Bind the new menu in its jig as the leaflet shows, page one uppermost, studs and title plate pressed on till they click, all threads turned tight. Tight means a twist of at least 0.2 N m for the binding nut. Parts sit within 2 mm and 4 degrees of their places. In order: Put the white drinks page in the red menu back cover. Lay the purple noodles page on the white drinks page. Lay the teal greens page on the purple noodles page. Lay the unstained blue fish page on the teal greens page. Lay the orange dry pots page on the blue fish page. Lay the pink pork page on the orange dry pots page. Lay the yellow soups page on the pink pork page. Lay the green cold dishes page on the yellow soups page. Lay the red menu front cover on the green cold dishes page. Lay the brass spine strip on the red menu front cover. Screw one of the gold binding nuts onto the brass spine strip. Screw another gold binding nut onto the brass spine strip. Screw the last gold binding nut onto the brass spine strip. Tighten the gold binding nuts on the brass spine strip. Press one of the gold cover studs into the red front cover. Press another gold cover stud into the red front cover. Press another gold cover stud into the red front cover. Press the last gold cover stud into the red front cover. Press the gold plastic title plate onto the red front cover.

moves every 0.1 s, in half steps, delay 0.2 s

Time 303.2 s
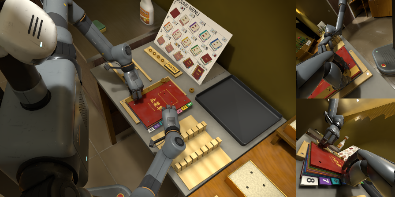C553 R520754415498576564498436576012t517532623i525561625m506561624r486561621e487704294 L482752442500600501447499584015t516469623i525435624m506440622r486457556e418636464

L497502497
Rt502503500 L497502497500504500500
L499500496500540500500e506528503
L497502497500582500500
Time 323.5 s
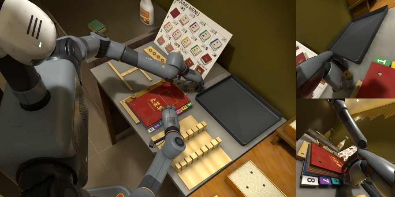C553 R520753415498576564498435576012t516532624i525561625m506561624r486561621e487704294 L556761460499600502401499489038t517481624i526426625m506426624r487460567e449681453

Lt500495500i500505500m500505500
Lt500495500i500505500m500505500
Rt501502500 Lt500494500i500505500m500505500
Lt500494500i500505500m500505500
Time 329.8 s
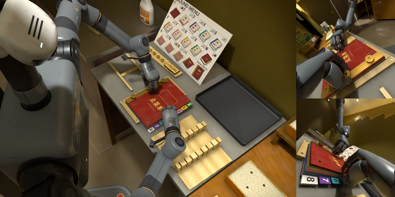C553 R520754415498576564498436576011t517533623i525561625m506561624r486561621e487704294 L500751455497600496445502584017t517471623i525437625m506439624r486457556e430644466

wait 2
Lt501490498i499507498m500505498
Lt500499500i500501500m500501500
Lt500501500i500499500m500499500
L503500497501500499500t500501500i500499500m500499500
L524504493506500497500t500502500i500498500m500498500
L545506485511500497500t500502500i500498500m500498500
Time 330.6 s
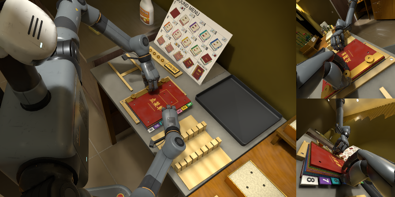C553 R520754415498576564498435576012t517532623i525561625m506561624r486561621e487704294 L500751455497600496446502584020t517473624i525435625m506437625r486457556e430644466

R500500500t501502500 L548502474508500497500t500504500i501494500m500492500r500501503
L535500461t500502499r500501505
L511500455r500501505
Rt501502500 L488500458t501497499m500498500r500501505
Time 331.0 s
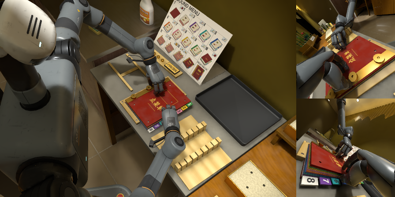C553 R520754416498576564497436576012t516532623i525561625m506561624r486561621e487704294 L507752453499600502446498584032t516481624i525432625m506433625r486457557e432647466

L469500472t503496500i500499500r500501505
L459500488t505498500r500501504
L459502510t505503501
L469504529t504507501
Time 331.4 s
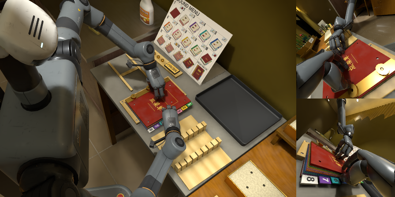C553 R520754415498576565498435576011t517533624i525561625m506561624r486561621e487704294 L506751445500600502446498584030t514475622i526428625m506428625r487459565e432645466

Rt501500500 L490504538t501509502
Rt500499500 L510504541t498510502r500500501
L529502528t496509501
L540500514t494505500
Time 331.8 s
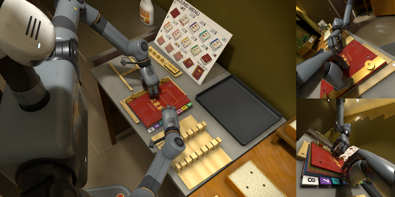C553 R520753415498576565498435576012t517533624i525561625m506561624r486561621e487704294 L500751450499600502446498584033t523478623i526428625m506428625r487459566e429643466

Rt501501500 L540500491t494499500
L531500474t496497500
R500500500 L512500465t499495500
Rt501501500 L493498462t501493499
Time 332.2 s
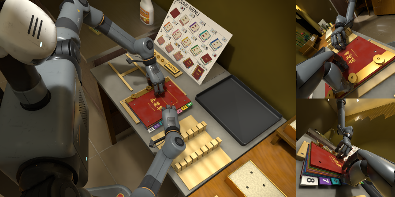C553 R520753415498576564498435576012t517532624i525561625m506561624r486561621e487704294 L507752452499600502446498584042t515487624i526428625m506428625r487459567e432647466

L476500473t503494499
L463500486
R496500501 L458502506t505499501
Rt500501499 L465502524t505504501
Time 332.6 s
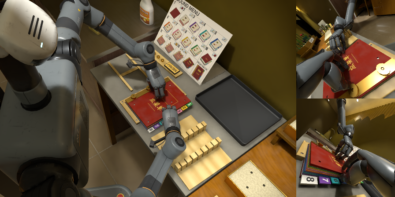C553 R520754415498576564498435576012t518533624i525561625m506561624r486561621e487704294 L506751445500600502446498584032t513476622i526428625m506428625r487459567e432646466

Rt499501499 L483504537t503507502
R500500503 L503504542t500510502
L524504535t496512502
Rt501501500 L538502524t494510501
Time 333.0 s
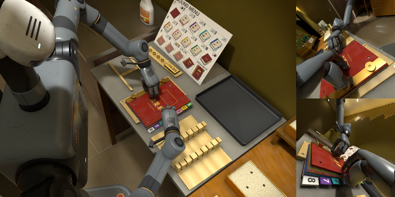C553 R520753415498576565498435576012t516533623i525561625m506561624r486561621e486704294 L500751449499600501446498584028t523473623i526428625m506428625r487459567e429643466

L544500501t493504500
R503500500 L537500480t493498499
R501500499 L518498464t496495499
Rt501502500 L497498460t499493499
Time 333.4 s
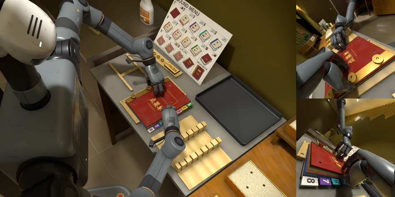C553 R520753416498576564498436576013t516532623i525561625m506561624r486561621e487704294 L507752452499600502446498584043t517488624i526428625m506428625r487459567e432646466

L477498472t502493499
L464500482t504494500
R497500500 L459502502t506498500
L462504522t506502501
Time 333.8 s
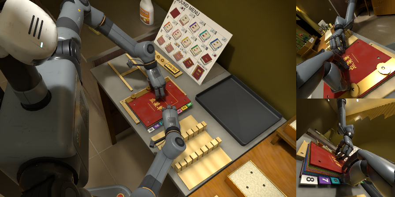C553 R520754415498576564498435576011t517533624i525561625m506561624r486561621e487704294 L507751445500600502446498584033t512478622i526428625m506428625r487459567e432646466

R497500503t500499500 L479504536t504506501
L498504542t501510502
L519504541t497513502
L536502529t494513502
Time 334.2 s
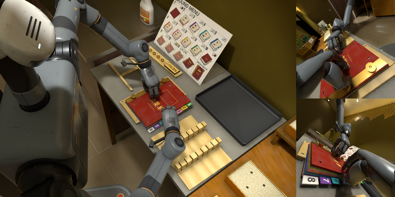C553 R520753415498576565498435576012t517533624i525561625m506561624r486561621e486704294 L500751448499600501446499584026t522470622i526428625m506428625r487459567e429643466

L544500510t493509501
R503502500 L541500484t493500500
Rt501502500 L524498467t495495499
L501498462t497493499
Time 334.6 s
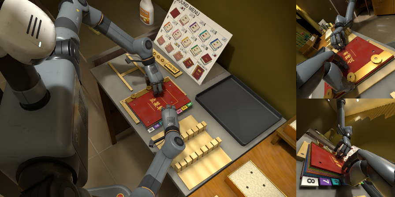C553 R520753416498576564497436576013t516531624i525561625m506561624r486561621e487704294 L506752452499600502445498584044t518489624i526428625m506428625r487459567e431646466

L480500469t500493500
L467500479t504493500
R499498501 L459502499t506496500
L461504517t507501501
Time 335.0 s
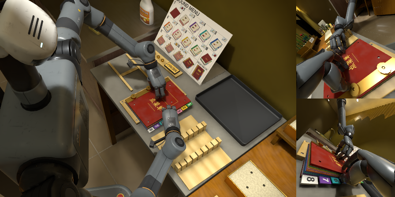C553 R520754415498576564498435576011t517533624i525561625m506561624r486561621e487704294 L507751446500600502446498584035t510480623i526428625m506428625r487459567e433646466

L476504533t505506501
L492504543t503509502
R500502503 L515504542t499512502
Rt500499500 L533502532t494513502
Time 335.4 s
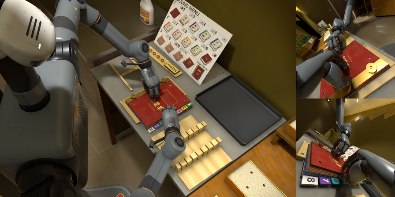C553 R520753415498576565498435576012t517533624i525561625m506561624r486561621e487704294 L501751447499600501446499584026t520470622i526428625m506428625r487459567e429643466

L543500514t494510501
Rt501501500 L542500491t493502500
R501502499 L528498471t494496499
L508498460t495492499
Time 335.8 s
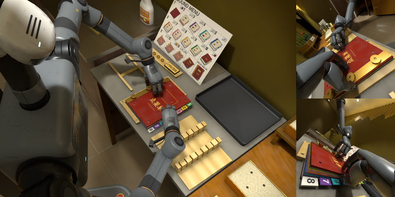C553 R520753416498576564497436576013t516531624i525561625m506561624r486561621e487704294 L506752453499600502445498584045t520489625i526428625m506428625r487459567e431646466

L487500465t498490499
L471500475t503490499
L460500492t506493500
R497498503 L458502512t507498500
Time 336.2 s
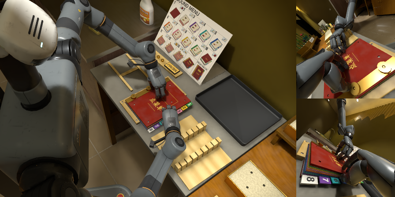C553 R520754415498576564498436576011t517533624i525561625m506561624r486561621e487704294 L508752446500600502446498584037t510481623i526428625m506428625r487459567e433647466

R497498503 L471502530t506503501
L489504543500492500500t504507502
L517504548501462499500t500511502
L541504549503428500500t495514503
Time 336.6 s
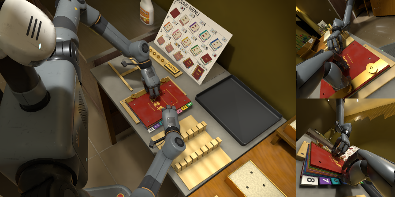C553 R520753415498576565498435576012t517532624i525561625m506561624r486561621e487704294 L501751447499600501446499584024t520469621i526428625m506428625r487459567e429643466

L553502541503412500500t493516502
L558502532503408497500t488512502
R504504504 L551502511501410496500t487498500
L531500488501410499500t491487500e494510500
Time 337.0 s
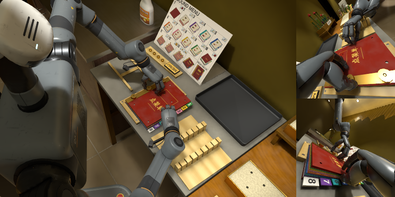C553 R519753415498576565497435576013t516532624i525561625m506561624r486561621e487704294 L506752454498600502411497545049t525493624i526428625m506428625r487459567e427641466

R501502499t501502499 L504498476500408500500t496479500e490510499
Rt501502499 L484496473500408497500t505473500e483516497
Rt502503499 L460498486500408497500t514473500
Rt503505499 L446502506500412500500t522473501
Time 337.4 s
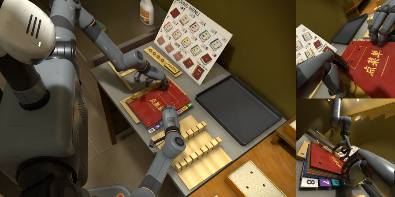C553 R520753415498577564497436577015t515530624i525561625m506561624r486561621e487704293 L510752455498600502402498480052t498496621i526428625m506427625r487459567e425642465

Rt503504500 L458504523501440501500t517473498m500510498
R497500506t500500501 L475504517501476501500t508487498m500507498
R496500507 Lt503494499
L493502513t500497500m500501500
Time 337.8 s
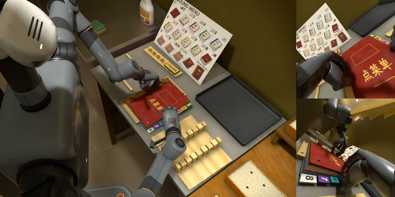C553 R521754415498576565498435576010t518534623i525561625m506561624r486561621e487704294 L503752453499600500422499437027t520472622i526428625m506428624r487459567e421644465

Lt498500500m500498501
Lt498502500i500502499
R497500503 Lt496502501i500505500m500502501
L490504510t496504501i499509500m500508500
